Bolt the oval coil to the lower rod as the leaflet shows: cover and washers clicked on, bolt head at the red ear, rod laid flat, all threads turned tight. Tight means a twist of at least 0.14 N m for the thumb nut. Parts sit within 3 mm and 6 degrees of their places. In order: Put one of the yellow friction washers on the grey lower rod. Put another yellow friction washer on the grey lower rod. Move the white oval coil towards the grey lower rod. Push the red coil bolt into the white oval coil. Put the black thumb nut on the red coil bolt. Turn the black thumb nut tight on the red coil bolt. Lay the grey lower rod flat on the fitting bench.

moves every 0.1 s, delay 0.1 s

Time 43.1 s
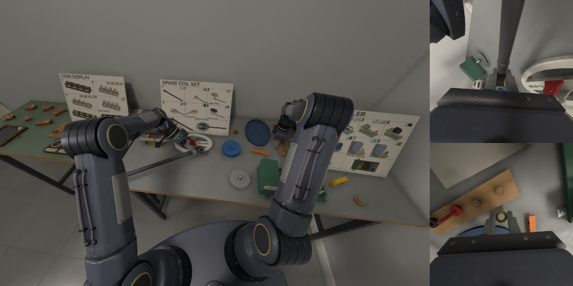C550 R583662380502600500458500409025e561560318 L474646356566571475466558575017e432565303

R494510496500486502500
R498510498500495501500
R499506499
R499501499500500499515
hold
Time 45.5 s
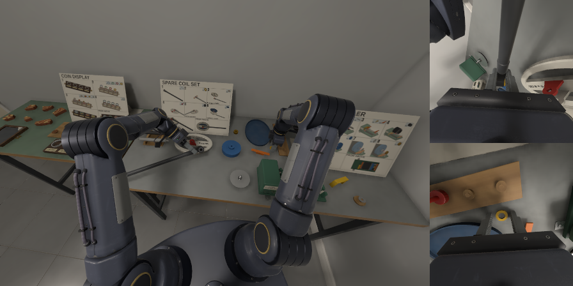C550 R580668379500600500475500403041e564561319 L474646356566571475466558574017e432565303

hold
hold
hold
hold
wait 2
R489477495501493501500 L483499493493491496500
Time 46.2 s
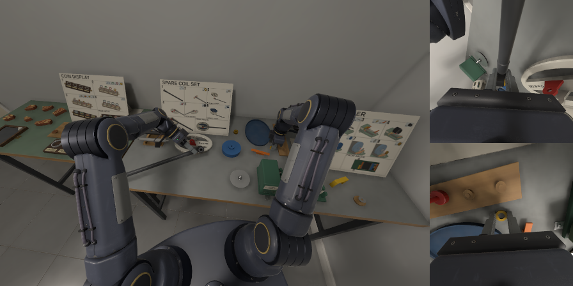C550 R580668379500600500475500403025e564561319 L474646356566571475466558574017e432565303

R477458491503484501500 L468499487487484493500
R466459487504474502500 L465499486487484492500
R461474486505466503500 L475499490489488493500
R462484487506463502500 L483499494492492495500
R462486487507462501500 L487499495494495498500
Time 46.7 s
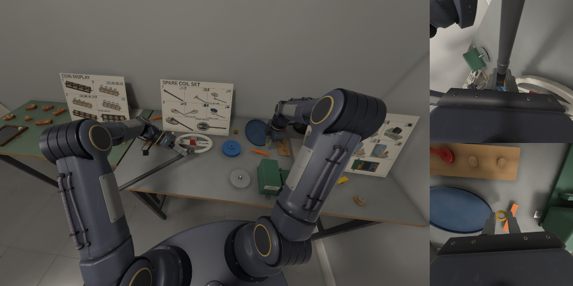C549 R568653375497600505510506401025e564551307 L462646352578559479460573555017e423565301

R464488487507463501500 L492499496497498499500
R465489487508462500500
R466491488508462499500
R467491489509463499500 L500500499
R469492489509464498500
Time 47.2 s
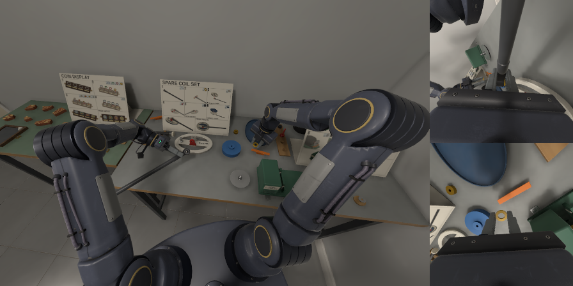C549 R548647369490598515572517433025e565546296 L458646351581555479460577549017e420566301

R470492489510463497500
R470491489511463496500
R470491489511464496500
R470491490512464496500
R470492490512464495500
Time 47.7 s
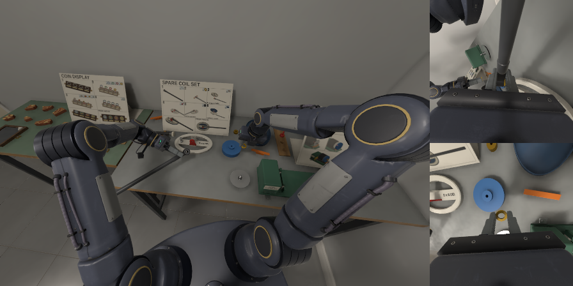C549 R532643363483596524598519497025e566544288 L458646351581556479460577549017e420566301

R471492490513465494500
R470492489514465493500
R469491489514465492500
R470491489514466492500
R469492489515466491500
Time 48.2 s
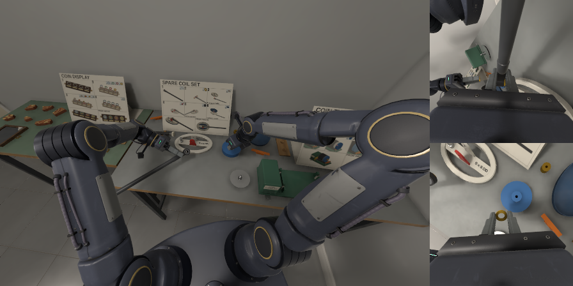C549 R516639359475591533579500561025e567543284 L458646351581556479460577549017e420566301

R470492489516467491500
R468491489517466490500
R467491489517466489500
R465491489517468488500
R463492488517468488500
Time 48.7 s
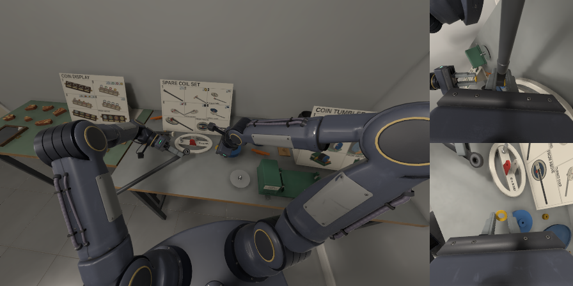C549 R499635353468585541526466590025e565542283 L458646351581556479460577549017e420566301

R461493488518469488500
R460494489518470488500
R461497492517474488500
R464500495514479490500
R472504499510486494500
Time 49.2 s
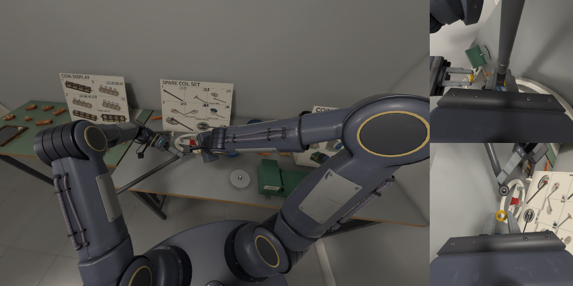C549 R478632348462579548467440573025e558542289 L458646351581556480460577549017e420566301

R479507502506491496500
R486510505503496498500
R491511506
R495508504
R499502501
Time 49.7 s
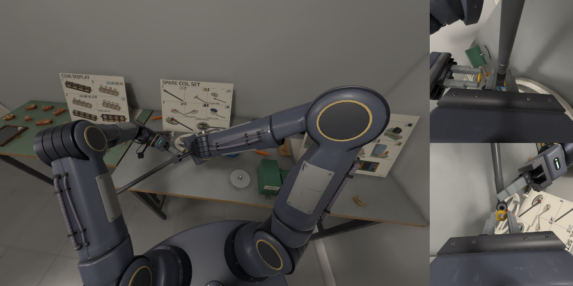C549 R468636350461577550452436560025e549543297 L458646351581556480460577549017e420566301

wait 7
R501500499 L501499499
hold
hold
R501499500
hold
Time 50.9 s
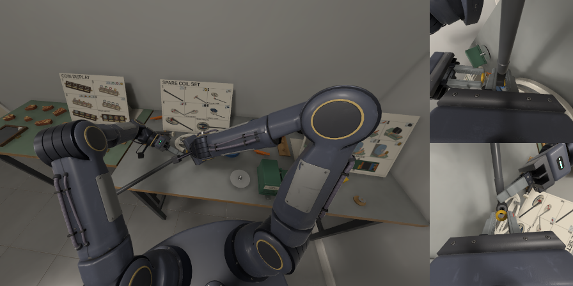C549 R467637350461577551453436560025e548544298 L458646351581556479460577549017e420566301

R500500500500499500500
R496505503e496504510
R493511507501499500500
R493512509501499500500
R495509506
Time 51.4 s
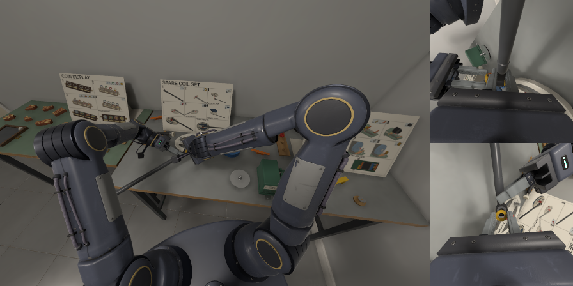C549 R466640352460577550452436560025e546545301 L458646351581556480459577549017e420566301

R497506503
R497504502
R497504502
R498505503
R498505503
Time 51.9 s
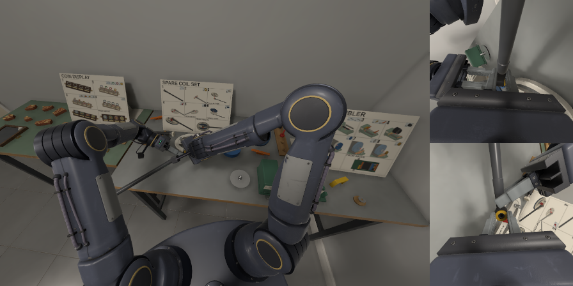C549 R464643355460576550451436559025e543547305 L458647351580556480459577549017e420566301

R498506504
R498507504
R498507505
R498507504
R499506504
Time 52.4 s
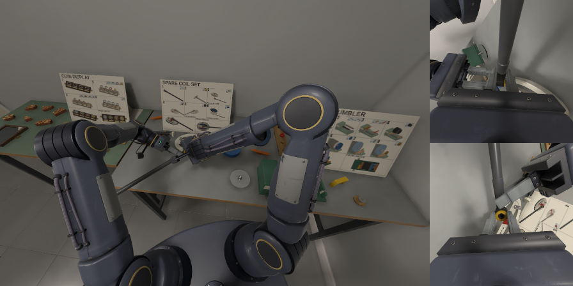C549 R462645356459576550452435559025e541548306 L457648351580558481456576548017e421566301

R499506504 L506494495500503497500
hold
hold
hold
R502499500
R505495497500501500511
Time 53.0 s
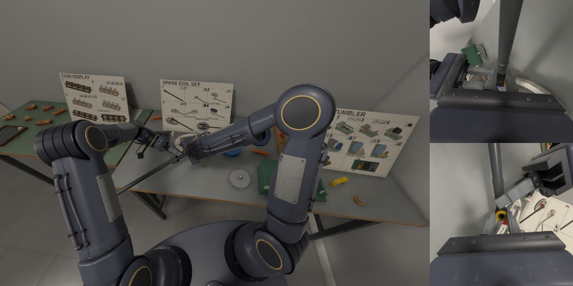C549 R462646356459576550451435559025e541548306 L457648351579558482455576548017e421566301

R503496498
R501499499500500500500
hold
hold
hold
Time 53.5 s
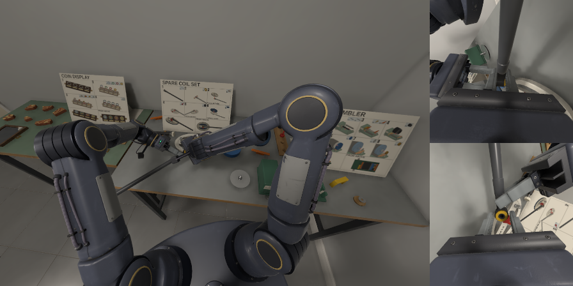C549 R463644355460576551452435559036e542547305 L458647351581555479459577549017e420566301

hold
hold
R506488503496504500529e513502502 L485495497506500506500
R511477506491508499500e524502502 L470490494513501511500
R512475511486511499500e520504504 L463487493517502514500
R507485522480515497500e503511517 L460487493519503517500
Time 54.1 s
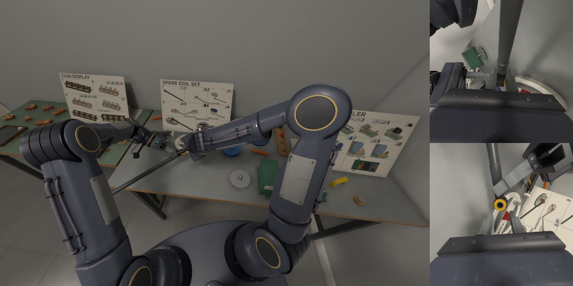C550 R466640357463579548455439566036e547547305 L452645349576563485454569556017e420561296

R502495533476520496500e488520532 L458487494521504520500
R499501536476523495500 L457487495522504521500
R498503535477524493500 L456486494521504521500
R498505534479525491500 L453484492520505521500
R498507533481523491500 L456484493516504519500
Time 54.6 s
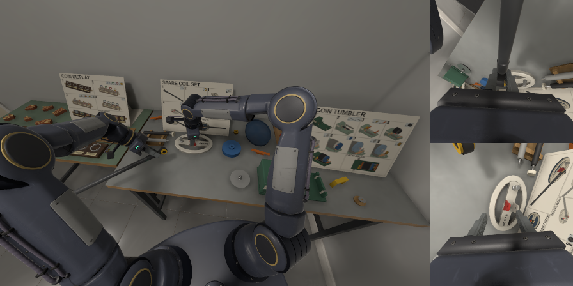C550 R467637373483596522482475595065e540558320 L430638347550586510443524578017e419548275

R500512529486519492500 L473489495509502511500
R500518524490515493500 L491496498
R501519515495508496500 L499499499500500501500
R501515505499503498500 L501499499500500501500
R501507500
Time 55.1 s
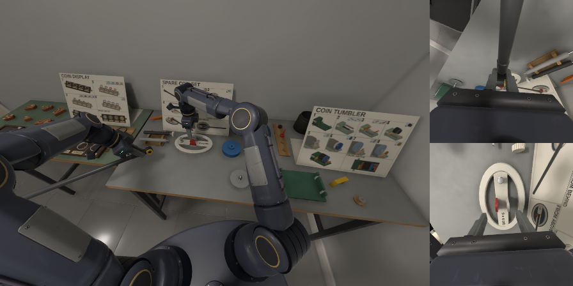C550 R466644387500600499510501599065e522576332 L417634345535591522444501583017e418544265

R500502499
hold
hold
hold
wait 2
R501511499500500501500
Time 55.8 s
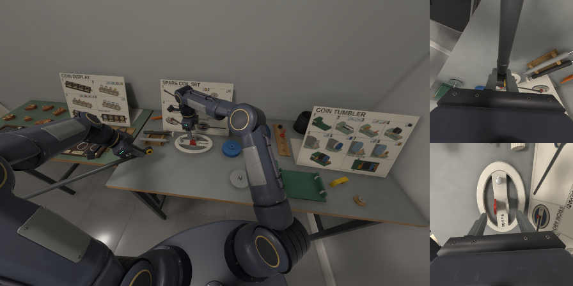C550 R466647387500600500511500599065e522577333 L417634345535591523444501583017e418544265

R501523499500501501500
R502526500
R501520500
R501514499
R501510499
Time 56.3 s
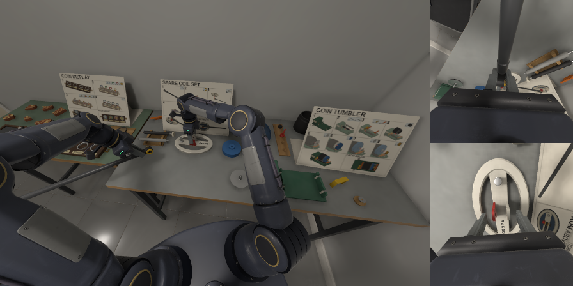C550 R466656387500600500512500599065e522579334 L417634345535591523444501583017e418544265

hold
R501501499
R501499499500500500460
R501499499500500500460
R501499499500500500460
hold
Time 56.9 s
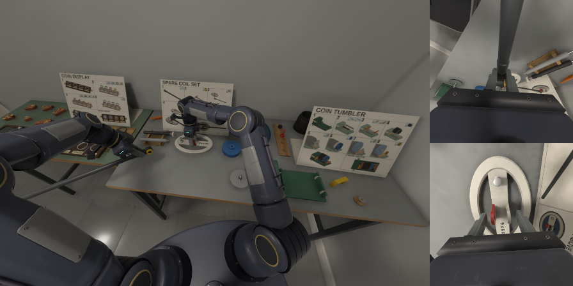C550 R466659387500600500512500599065e522580335 L417634345535591523444501583017e418544265

R501499499500500500460
R501499499500500500460
R501499499501500500490
R500499499501500500490
R500499499500500500490
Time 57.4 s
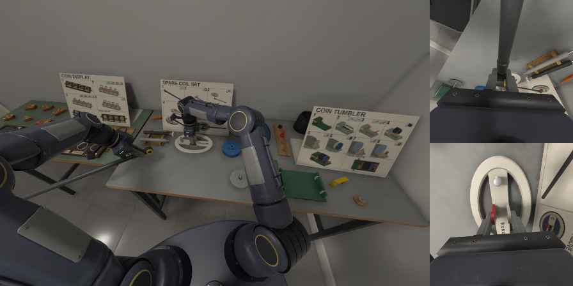C550 R467659387500600500512500599040e522580335 L418634345535591523444501583017e418544265

hold
hold
R501499499
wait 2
R501482498500507500500
R502467497500515500500
R501467496501523501500
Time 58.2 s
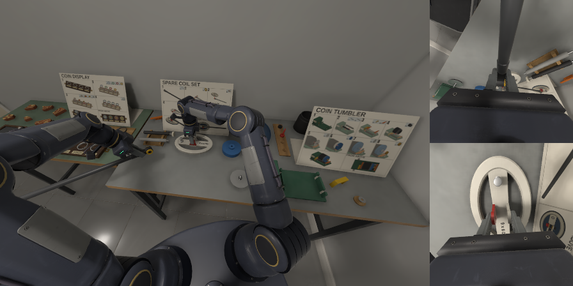C550 R467657387500600499516501599040e522579334 L418634345535591522444501583017e418544265

R502479495501528501500
R502485494500530500500
R502487492499530500500
R503489491500531500500
R503490490500531500500e503491494
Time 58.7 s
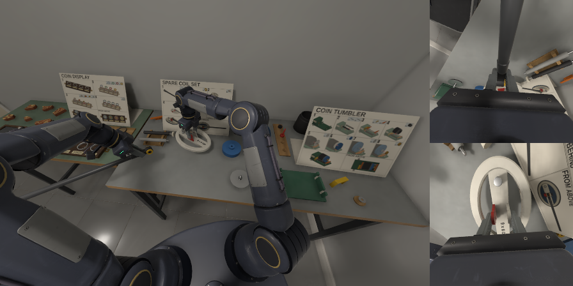C550 R467646384500600500562500579040e522572330 L418634345535591522444501583017e418544265

R504492490500531500500
R504494490500531500500
R503496489500530500500
R502497489500530500500
R504499489500531500500
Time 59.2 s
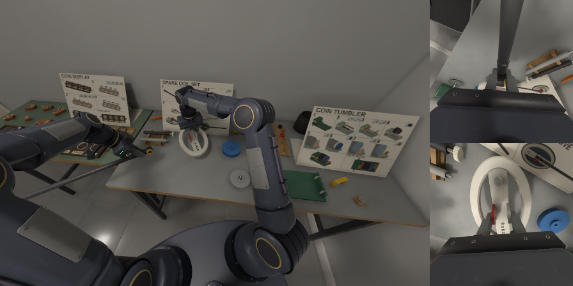C550 R468643379500600500594500533040e523566325 L417634345535591522444501583017e418544265

R503499488500531501500
R504500488500532500500
R503500489500532500500
R503502489500530500500
R503502490500530500500
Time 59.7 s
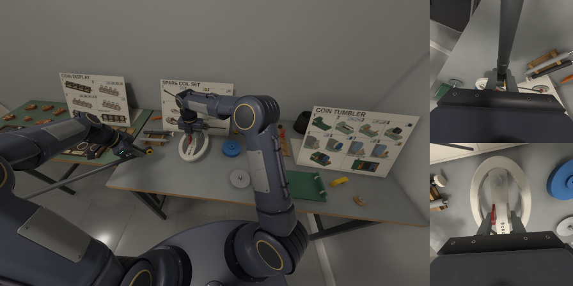C550 R470644374500600500597500475040e523561320 L417634345535591523444501583017e418544265

R503503489500531500500
R503505490500531500500
R503507491500531500500
R503509491500531501500
R503511492500530500500
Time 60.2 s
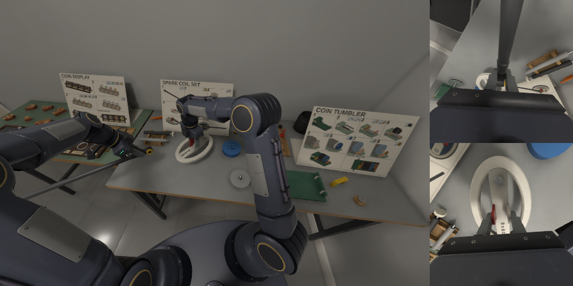C549 R471647369500600500567500426040e520558316 L417634345535591523444501583017e418544265

R503513493500529500500
R501517495500520500500
R501520497500509500500
R501517498500503500500
R502511499
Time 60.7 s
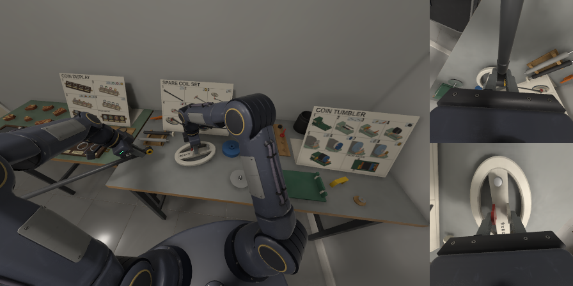C549 R471656366500600500532500405040e517558315 L417634345535591523444501583017e418544265

R501504500
R501501499500500500517
hold
hold
hold
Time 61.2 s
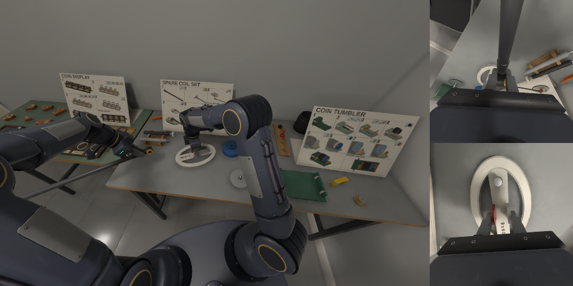C549 R472659366500600500531500405044e516559315 L417634345535591523444501583017e418544265

hold
hold
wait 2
R507472502500494498488e511494497 L527502510501504498500
R517447505499487496500 L553505521502508496500
R533442510497478495500 L565507525502510496500
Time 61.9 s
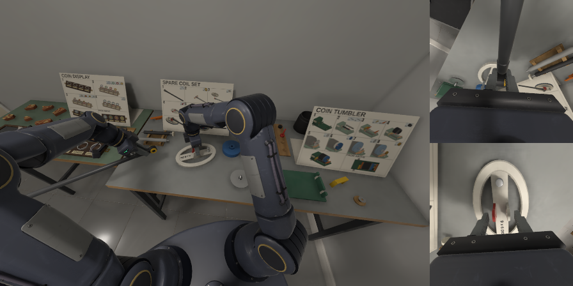C549 R473651367502600500537499407057e518558315 L425635348538590522447502585017e419544267

R547452514496470494500 L565508525502511495500
R556465517496465494500 L564510525503511494500
R559475518495463495500 L562513523504511494500
R557484518495463497500 L549517518503508495500
R557489518495461499500 L537520514502505496500
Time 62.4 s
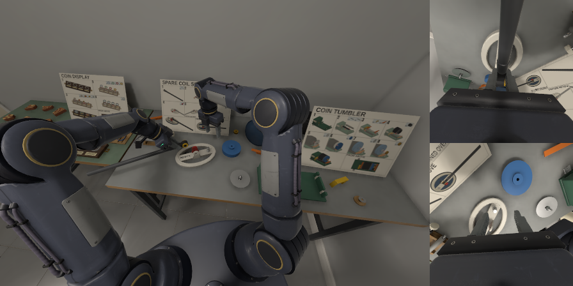C550 R499632375512599497581489443050e532553313 L457641361550585517465502594017e425549282

R554493517495461499500 L520520507
R551495516494462499500 L507516502
R552497516493462498500 L500510499
R551499516492463496500
R552500516491464493500
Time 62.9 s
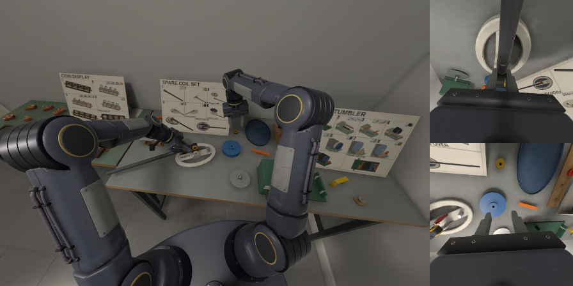C550 R527629385516599495598484511045e546555316 L465649364553583517467501595017e427554290

R552501516489465490500
R555502516486466486500
R556505516484469484500
R557508516482472482500
R559512516479474479500
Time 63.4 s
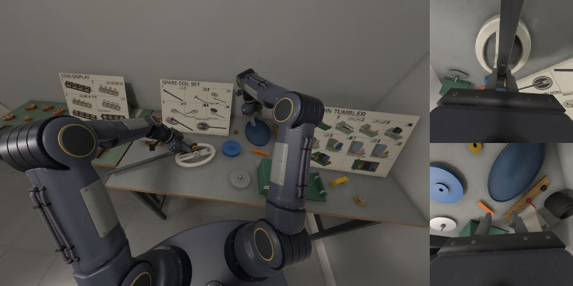C550 R556631394542590488569477569045e550563324 L465649364553583517467501595017e427554290

R557520515478477478500
R556527515477480478500
R551531513479484480500
R543533510482487482500
R531529506488491487500
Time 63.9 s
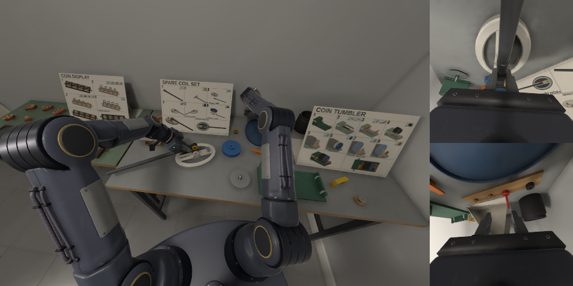C550 R585644402576562479532493594045e546583338 L465649364553583517467501594017e427554290

R523525503492494491500
R515519500
R509516498499499499500 L499499499
R504509498
hold
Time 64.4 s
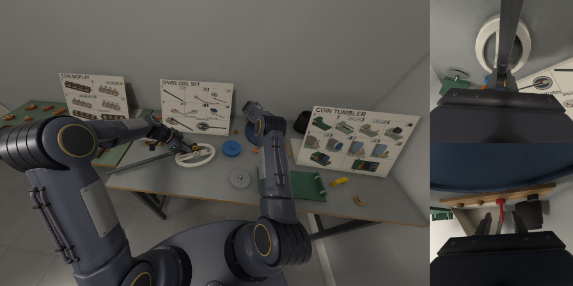C550 R595656403583551478525500597045e547595343 L465649364553583517467501595017e427554290

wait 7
R499499498
hold
hold
hold
R509508496500500499500
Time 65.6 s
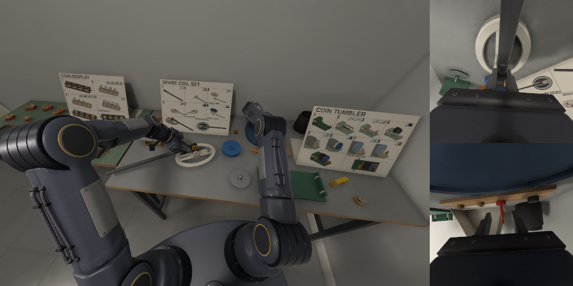C550 R595656403583551478525500597045e547595343 L465649364553583517467501595017e427554290

R517517494
R518517494500500499500
R512511496
R506505497
hold
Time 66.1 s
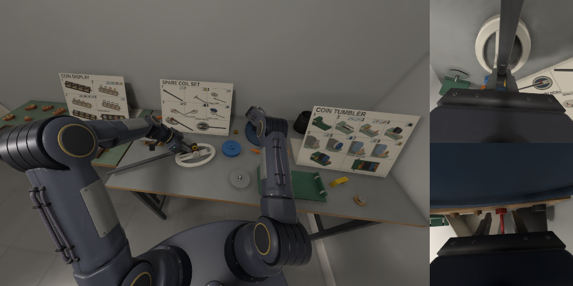C550 R601663401584550478525500597045e550597344 L465649364553583517467501595017e427554290

hold
R499498499500500500460
R499498499500500500460
R499499499500500500460
R499499499500500500464
hold
